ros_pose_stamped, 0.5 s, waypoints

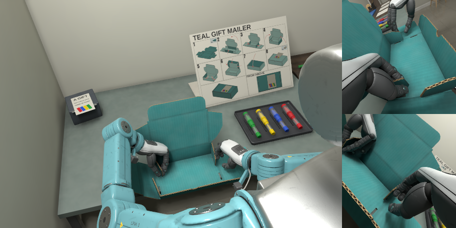R 450 48 887, 39 13 -91, 89 19 41, 18, tips 15 30 124, 21 63 125, 4 64 125. L 485 251 868, -25 0 -97, -30 95 8, 0, tips 17 -38 125, 22 -51 125, 4 -51 123. Base. Camera -122 323 1666, 73 -15 -67, -27 -96 -7
right_pose: {position: {x: 0.4498, y: 0.0478, z: 0.8869}, orientation: {x: 0.611, y: 0.764, z: 0.176, w: 0.114}}
right_gripper: {position: 0.0181}
right_thumb: {thumb_x: 0.0153, thumb_y: 0.0302, thumb_z: 0.1243}
right_index: {index_x: 0.0208, index_y: 0.0629, index_z: 0.1254}
right_middle: {middle_x: 0.0039, middle_y: 0.0637, middle_z: 0.1254}
left_pose: {position: {x: 0.4845, y: 0.2514, z: 0.8677}, orientation: {x: 0.155, y: -0.980, z: -0.022, w: 0.122}}
left_gripper: {position: 0.0000}
left_thumb: {thumb_x: 0.0166, thumb_y: -0.0384, thumb_z: 0.1246}
left_index: {index_x: 0.0219, index_y: -0.0505, index_z: 0.1251}
left_middle: {middle_x: 0.0041, middle_y: -0.0513, middle_z: 0.1230}
base: {forward: 0.0000, left: 0.0000, turn_left: 0.000}

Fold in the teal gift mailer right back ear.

right_pose: {position: {x: 0.4726, y: 0.0988, z: 0.8861}, orientation: {x: 0.724, y: 0.658, z: 0.140, w: 0.152}}
right_gripper: {position: 0.0180}
right_thumb: {thumb_x: 0.0154, thumb_y: 0.0303, thumb_z: 0.1238}
right_index: {index_x: 0.0209, index_y: 0.0630, index_z: 0.1250}
right_middle: {middle_x: 0.0040, middle_y: 0.0633, middle_z: 0.1260}
left_pose: {position: {x: 0.4839, y: 0.2536, z: 0.8533}, orientation: {x: 0.157, y: -0.978, z: -0.031, w: 0.137}}
left_gripper: {position: 0.0006}
left_thumb: {thumb_x: 0.0172, thumb_y: -0.0581, thumb_z: 0.1174}
left_index: {index_x: 0.0203, index_y: -0.0391, index_z: 0.1207}
left_middle: {middle_x: 0.0040, middle_y: -0.0480, middle_z: 0.1229}
base: {forward: 0.0000, left: -0.0001, turn_left: 0.000}
